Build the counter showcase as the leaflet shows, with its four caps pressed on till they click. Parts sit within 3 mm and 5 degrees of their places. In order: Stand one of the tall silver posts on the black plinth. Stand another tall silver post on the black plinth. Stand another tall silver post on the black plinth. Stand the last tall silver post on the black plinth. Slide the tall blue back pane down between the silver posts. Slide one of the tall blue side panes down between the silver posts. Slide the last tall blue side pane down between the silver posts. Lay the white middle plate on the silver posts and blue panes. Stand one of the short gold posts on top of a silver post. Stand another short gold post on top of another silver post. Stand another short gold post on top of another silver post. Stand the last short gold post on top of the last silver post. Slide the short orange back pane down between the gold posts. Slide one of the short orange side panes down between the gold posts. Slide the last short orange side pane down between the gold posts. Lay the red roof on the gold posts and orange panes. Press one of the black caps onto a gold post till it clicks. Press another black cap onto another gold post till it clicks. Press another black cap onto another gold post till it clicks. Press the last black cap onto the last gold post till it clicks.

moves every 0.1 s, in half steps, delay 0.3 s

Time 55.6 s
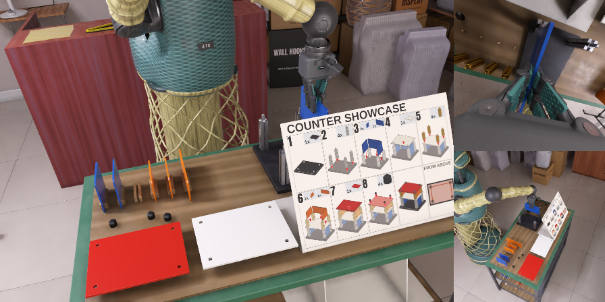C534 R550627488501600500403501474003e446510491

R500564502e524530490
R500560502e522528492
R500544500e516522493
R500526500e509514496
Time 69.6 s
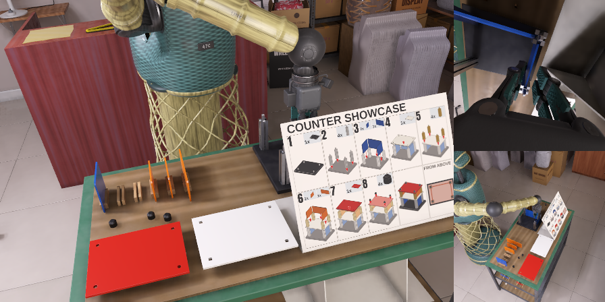C534 R538633462502600498521497402024e430527476

R403494494502532500500e419476509
R398504493502532502500e417480511
R395508495502532502500e416484513
R397510497502534502500e418488513
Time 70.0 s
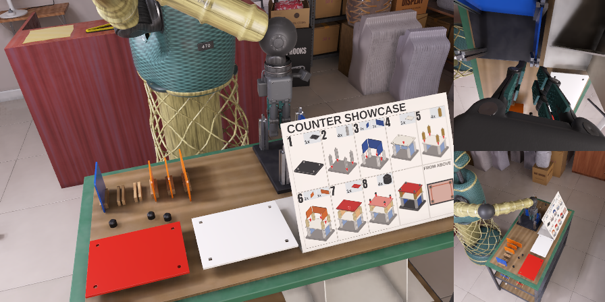C534 R520626461502600498502498400024e415519478

R397508497502534500500e416488517
R395510497502534500500e413490521
R395510497502532502500e414494523
R395510497502532502500e418498524
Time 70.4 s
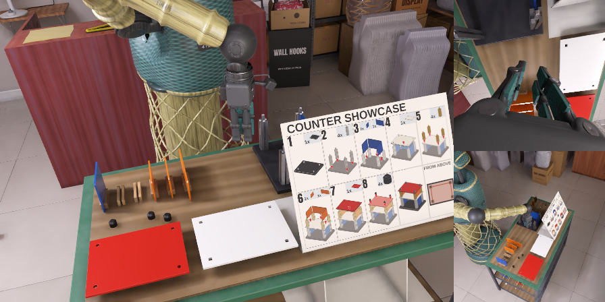C534 R497628460501600498477499403024e395515480

R397510497500534502500e416498527
R397510495500534502500e415500529
R395510495502532502500e417504533
R395508495502532502500e416506535
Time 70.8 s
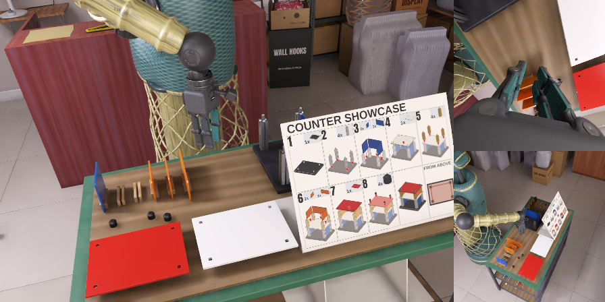C534 R474631459502600499453500412024e376514485

R395508495500534502500e415510539
R395508495500534502500e415514541
R395508495500534502500e417518544
R398508493500534502500e418520548
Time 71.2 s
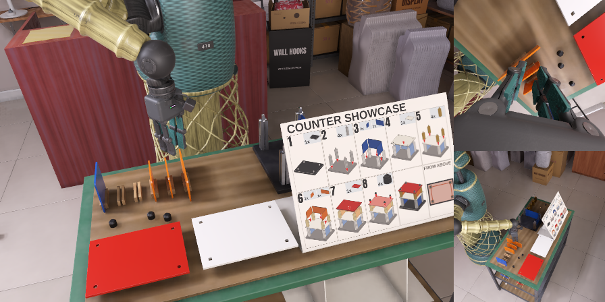C534 R451633457502600500432501426024e356515492

R397508495500532502500e420524550
R395508495499532504500e419530552
R396510493500534502500e421532555
R400514492500532502500e429536552
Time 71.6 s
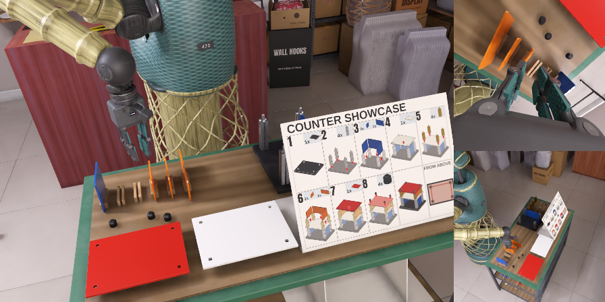C534 R428636456502600499416501446024e336519502

R412518494500528502500e443534544
R438522495500520502500e462526528
R464524495499510504500e484514509
R484516497499504504500
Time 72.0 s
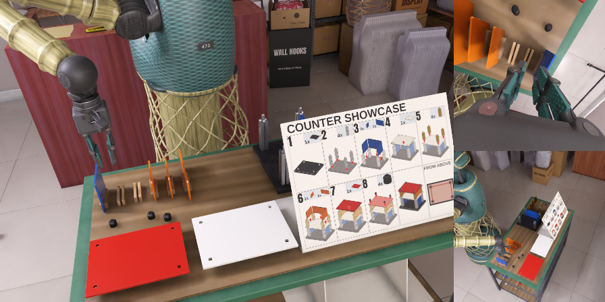C534 R408638455502600499406502465024e317528514

hold
hold
hold
hold
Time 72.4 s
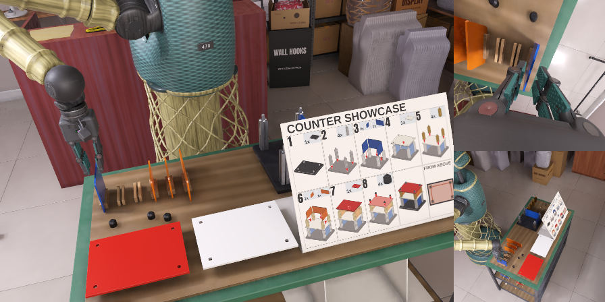C534 R399643454502600499403501475024e312532518

hold
R502498500
R504498501
hold
hold
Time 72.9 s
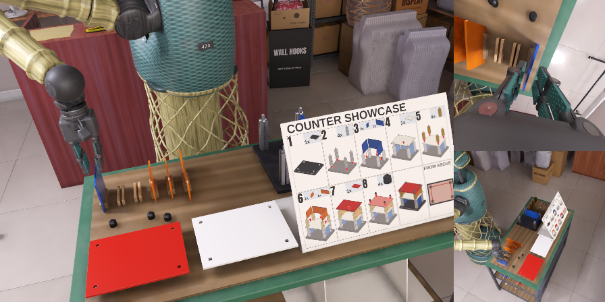C534 R399643454501600499403501475024e312532518

hold
R500512498
R501528494
R501540494e508514481
R500544498e506516481
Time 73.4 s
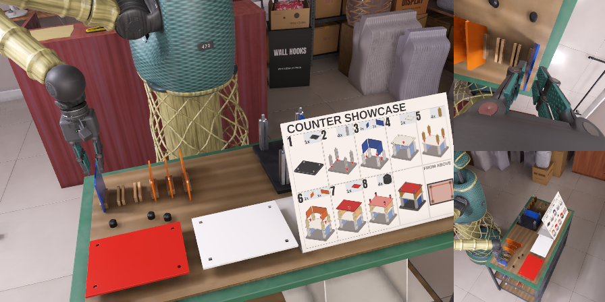C534 R399643454501600499403501475024e312532518

R502540500e505514483
R502530500
R502516502
hold
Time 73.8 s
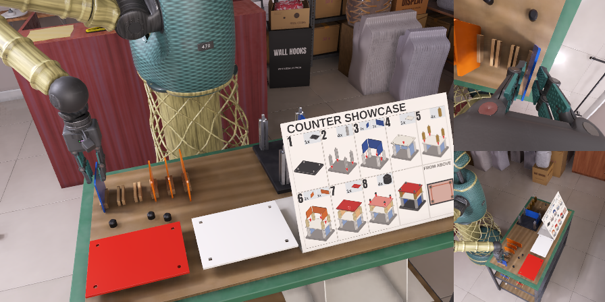C534 R399651453501600499403501475024e314534514

hold
R500498500500500500476
hold
hold
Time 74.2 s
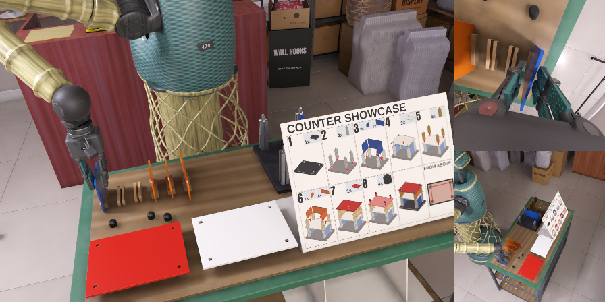C534 R400655453501600499403501475024e315535512

hold
R502496502
R502476500
R502454500e490488519
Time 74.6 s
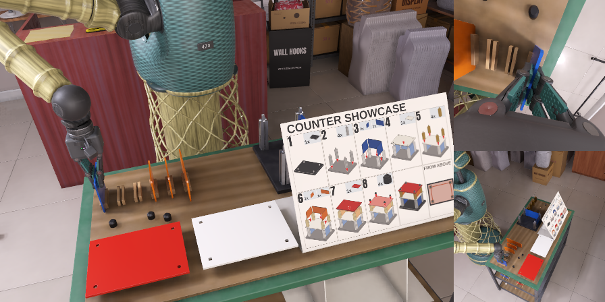C534 R400655453501600499403501475003e315535512

R504438503e489484524
R508432503500498500500e494480523
R530438512502490500500e508472510
R555448522502482500500e526466493
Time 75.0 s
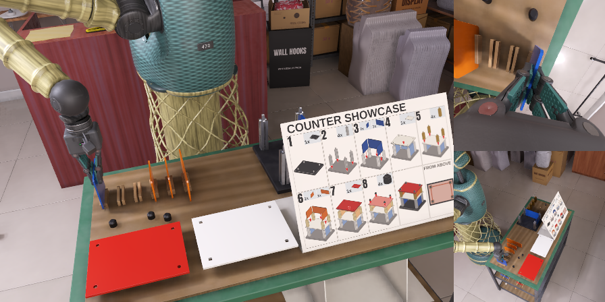C534 R400650453501600499403501475003e314534514

R577464533502474502500e543462475
R590476539500468500500e555462465
R596484542502466500500e562464461
R594484540502468498500e564468461
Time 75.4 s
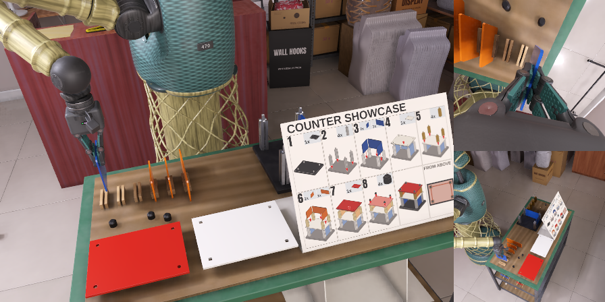C534 R404638455501600499405501470003e316528516

R596484540502468498500e566468461
R598484540500466498500e572468462
R598484540500466498500e574470465
R599482538502466498500e576474465
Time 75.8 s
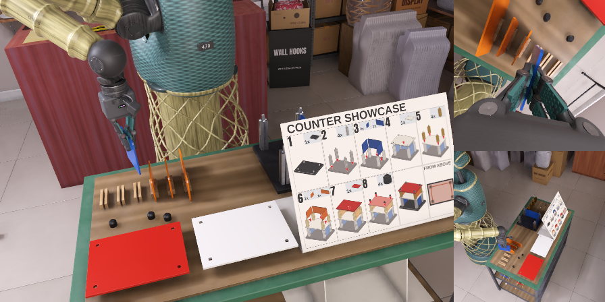C534 R425633464500600500416499446003e330519508

R597482536502466498500e578476465
R597482536501466496500e579478470
R599482538501468496500e580480472
R599482538500468498500e584484473
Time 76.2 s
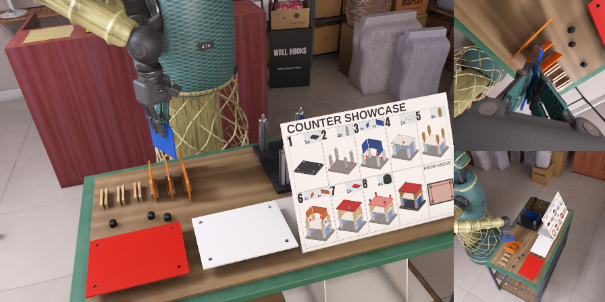C534 R447629473499600500432499426003e347511500

R599480537500466498500e584486477
R599480535500466498500e585488479
R599482537500466498500e585490481
R599480537500466498500e584492483
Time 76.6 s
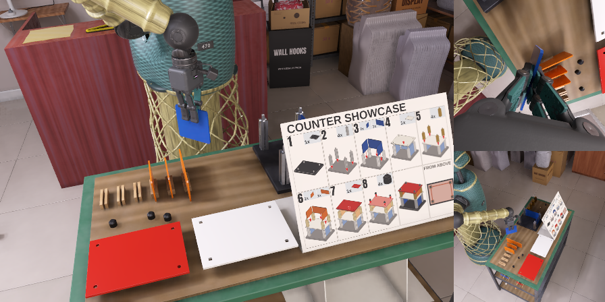C534 R468625482499600500453500412003e366506494

R599480537500468498500e584496485
R599480535500468498500
R597482536500466498500
R597480536500466498500e583504491
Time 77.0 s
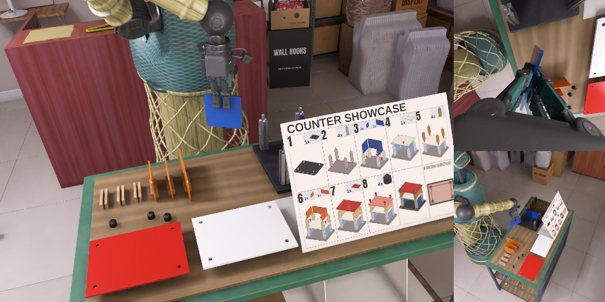C534 R489621490499600499477499403003e386503490

R597482536500468498500e581510491
R593484533500468498500e580508494
R580490531500472498500e571508499
R563498524500480498500e555510498
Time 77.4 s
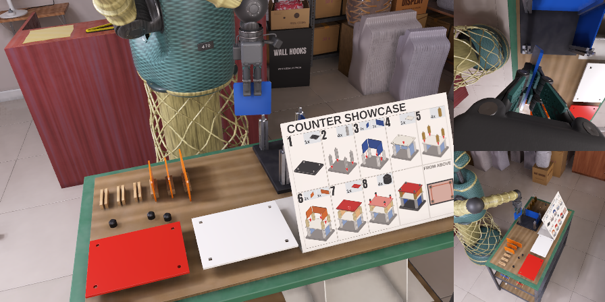C534 R510616499499600499503499400003e406503489

R534514512500488498500e534514494
R512524502e518512493
R500518500
hold
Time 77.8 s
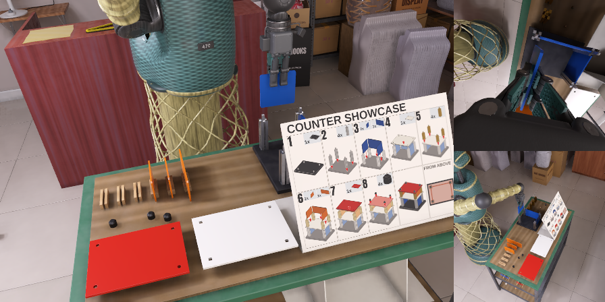C534 R526614505500600499522499402003e422505488

R500500502
hold
hold
hold
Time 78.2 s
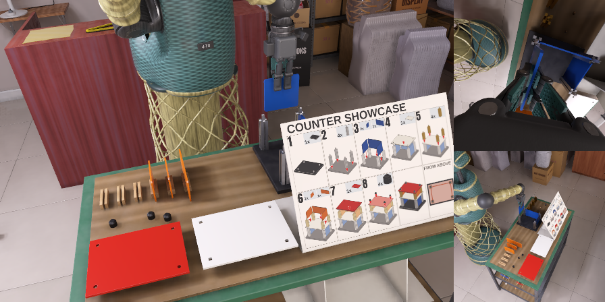C534 R529617506500600499525499403003e425507487

R500510500498500500500
R502520498
R502524498498500498500
R502520500
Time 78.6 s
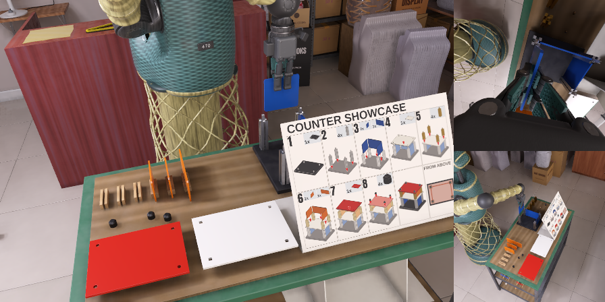C534 R529618506500600499525499403003e425506487

R500518502
R498520500e509510496
R500528500e510514492
R500536500e514518490
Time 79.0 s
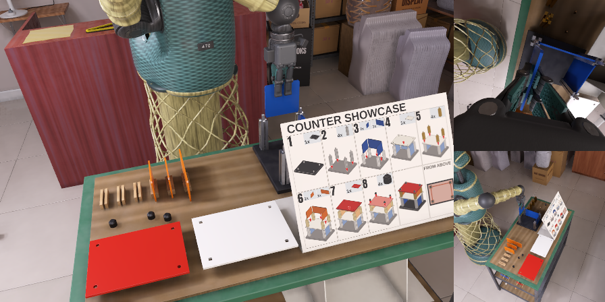C534 R530623506502600498525498403003e427507487

R500548500e520520489
R500556500e524522490
R500560502e526524491
R500560502e526526491
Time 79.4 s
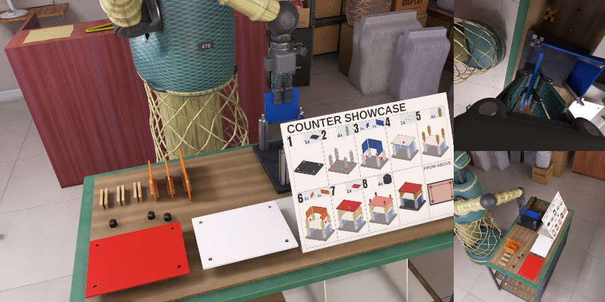C534 R530629505501600498525498403003e429510485

R498556500498500500500e524526490
R498550500
R500536500
R500522500
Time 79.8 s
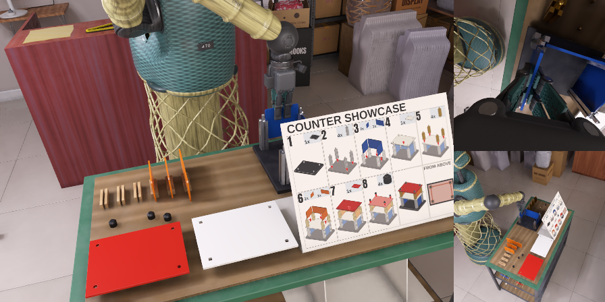C534 R530643505501600498525498403003e435516483

R500510500
hold
hold
R500500500500500500518
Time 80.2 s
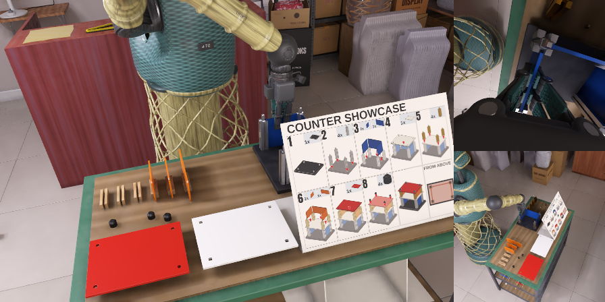C534 R530650505502600498525498403003e438519482

hold
hold
hold
R500488502
R500466502
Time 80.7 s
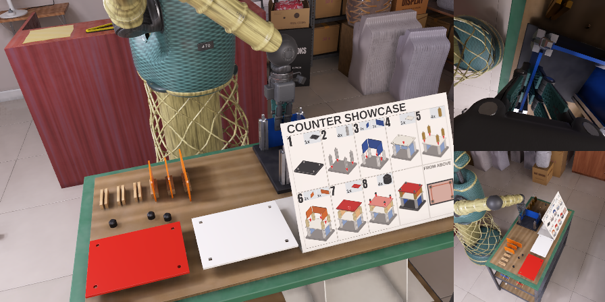C534 R530650505502600498525498403019e439519482

R500446500e475478505
R500434500e466476506
R499430496503498496500
R498428491508498489500
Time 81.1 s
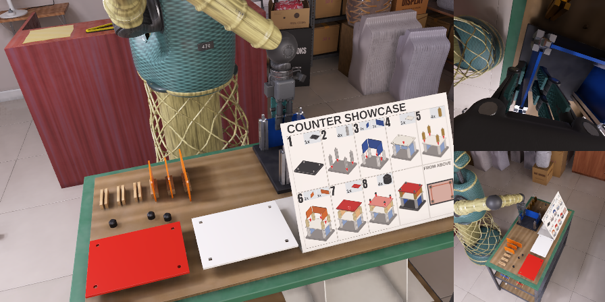C534 R530647506502600498525498403024e437517483

R492438486512496480500
R487462481515494474500e396534467
R486484477518492471500
R486500475518492469500
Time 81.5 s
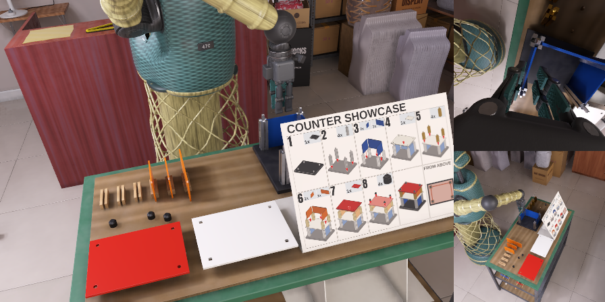C534 R529632505505600500526499403024e427513483

R488508477518492467500
R488510477518494467500
R486512475516494466500
R484514475514496466500e404598478
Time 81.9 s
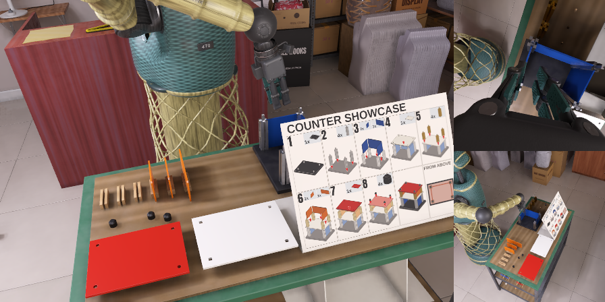C534 R526627500526596513532504405024e404523475

R484514475512498466500e405602485
R484514475511500463500e412606492
R485514473511500463500
R483514472509502463500
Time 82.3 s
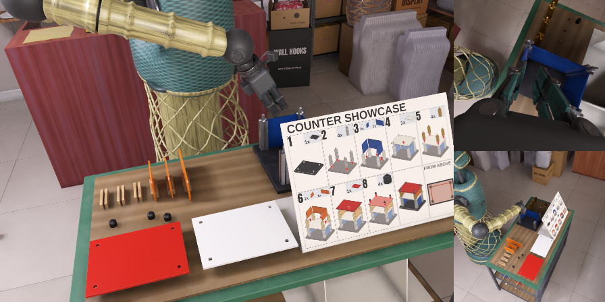C534 R523629495548584526538507408024e384543469

R483514470507506465500
R483516470503510464500
R482516466501514464500
R478516463498516467500
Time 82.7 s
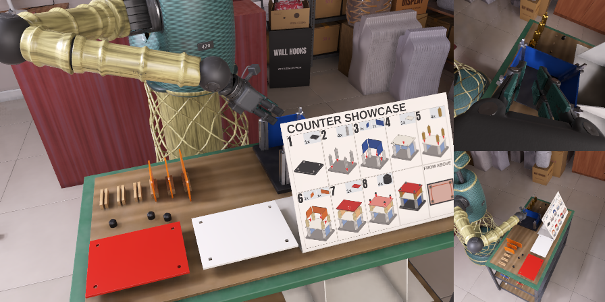C534 R520632488568566532539504408024e365565468

R477518461493520470497
R477520461489524474500
R478520465488524479500
R483514470488520488500
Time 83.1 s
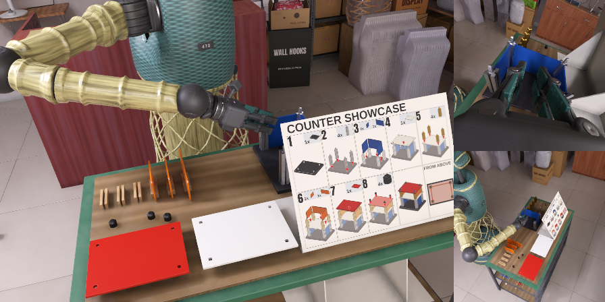C534 R515635481585546525531495405024e350584473

R488512475489518492500
R489510480489518494500
R489510482488516498500
R486508477488516500500
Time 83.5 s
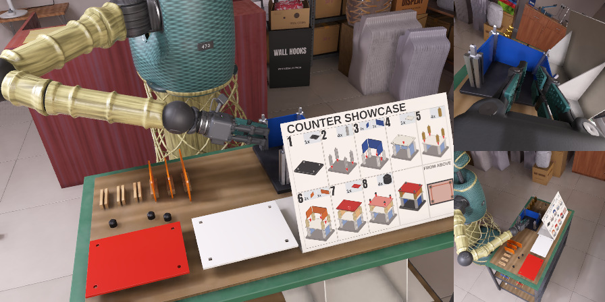C534 R510639473594533507513483402021e341589478

R486510475487516502500
R486510475485518503500
R483512472480522507500
R481514470476526510500
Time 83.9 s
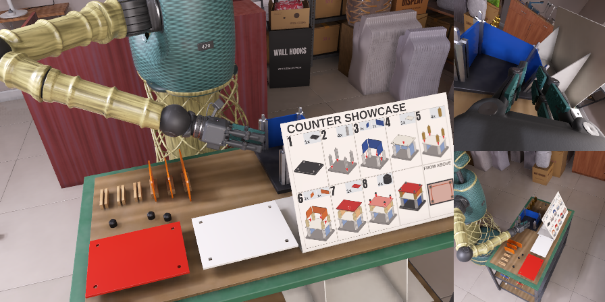C534 R508641468595529493501475403021e345573476

R481514468474526511500
R483514470475526514500
R483514472477526516500
R484512475476524518500
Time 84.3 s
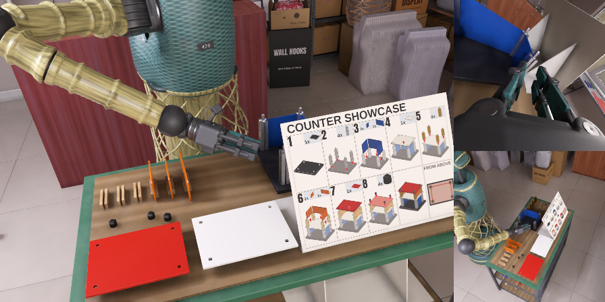C534 R504644462592530474487462409021e356555474

R486512477476522520500e579456492
R486512477476522522500e579464492
R486512477476522522500
R489510480476520522500
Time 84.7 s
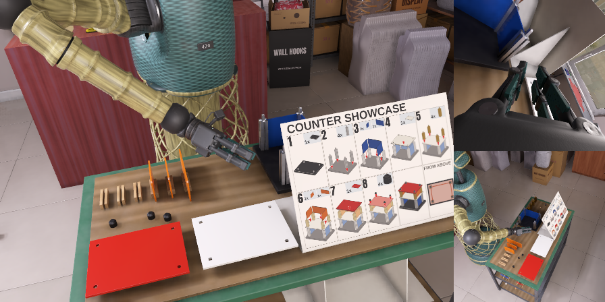C534 R500646456583531455476446419021e371542472

R489510482476520522500
R489508482476520522500
R489510482477518524500e578492496
R491510484477518524500
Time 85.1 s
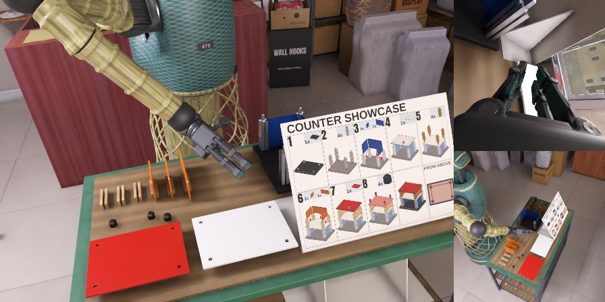C534 R496649450568532434474427437021e388535471

R491510484477518524500
R493510484479518525500
R493512484479518525500
R491514484477518524500e574520497
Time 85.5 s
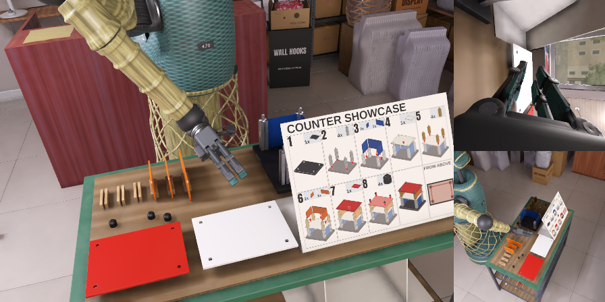C534 R493651446553529420480413455021e404532471

R493518484477518524500e570528497
R494522487482516523500e567532498
R497530493487512518500e554538494
R499530496490508510500
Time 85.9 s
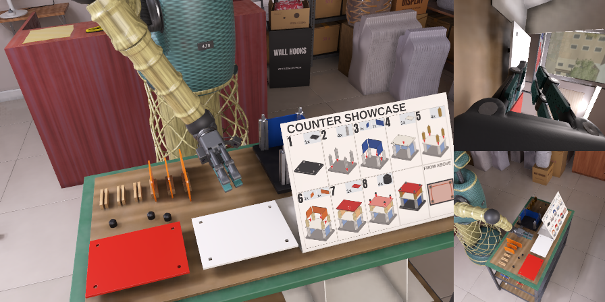C534 R490653441536522410492404473021e421533471

hold
R502506500
hold
hold
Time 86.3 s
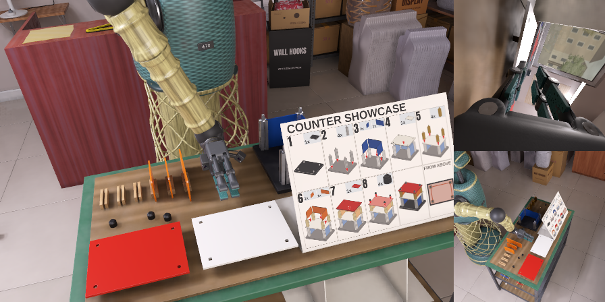C534 R489658439525515404503401485021e432541470

hold
hold
R500500502
hold
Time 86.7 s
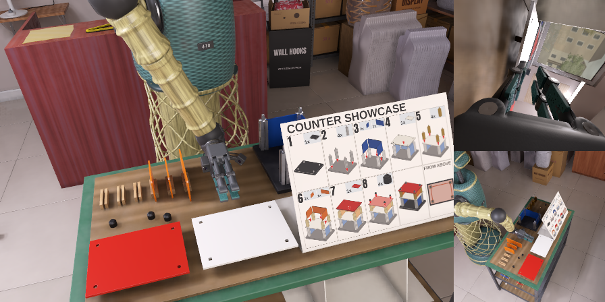C534 R489659439525515404503401485021e433541470

hold
R503516494
R506530487
R510530481502500500500
R508524477
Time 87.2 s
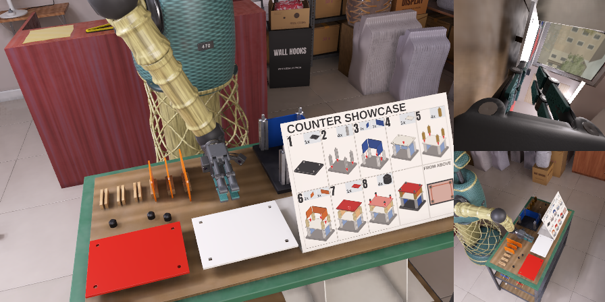C534 R489659439525515404503401485021e433542470

R507514475
R507508473e494508497
R507504473e491506496
R505502474498500498500
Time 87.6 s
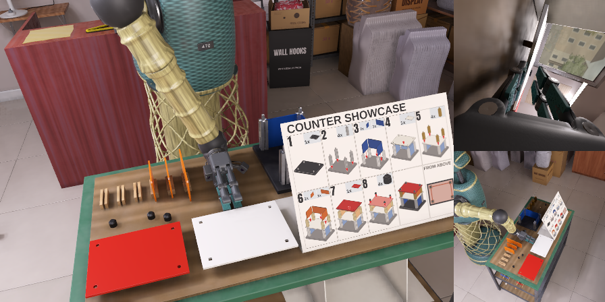C534 R490665435524516404503401484021e435546469

R505494487492498497500
R503488496486498497500
R502492502490500498500
R500496502
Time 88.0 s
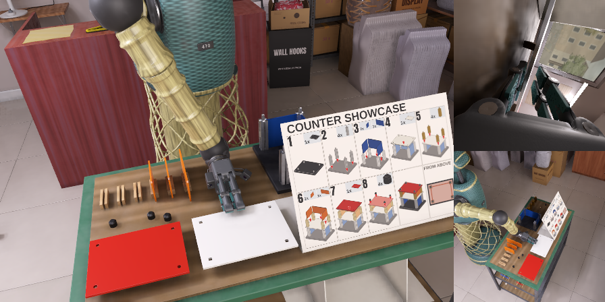C534 R492667429525515404502401485021e434548468

R500498500498500500500
R500498500498500500479
hold
hold
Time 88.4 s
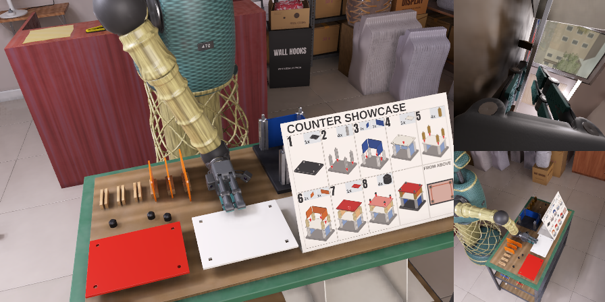C534 R492665428525509404501400491021e436550468

hold
hold
hold
hold
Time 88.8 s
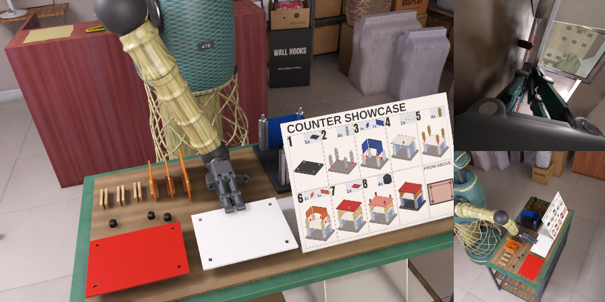C534 R492665428525508404500400492005e436550468

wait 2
R500498502
hold
R500498500
hold
R500494500
R500476500
R500456500
R500438502e479448512
R500430500e475444516
